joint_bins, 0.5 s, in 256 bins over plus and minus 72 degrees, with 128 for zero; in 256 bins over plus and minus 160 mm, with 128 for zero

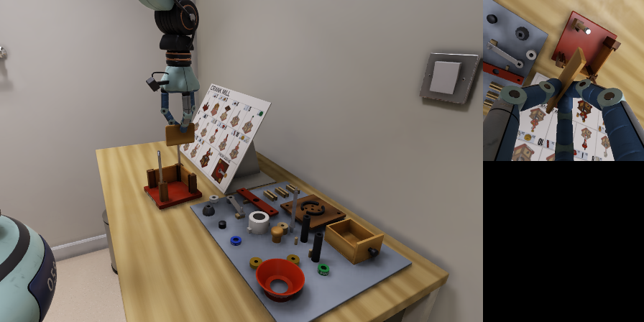R joints -27 20 107 -2 49 -65, 410 214 221, -1 1 -100, -6 100 1, 1, tips 0 -11 147, 5 5 145, -6 5 145. Torso joints 317. Base. Camera 210 -494 428, 43 81 -39, 89 -46 3

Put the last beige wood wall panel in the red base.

127 140 136 129 109 123 7 128 128 128 128 128 128 128 128 128 128 128 128 128
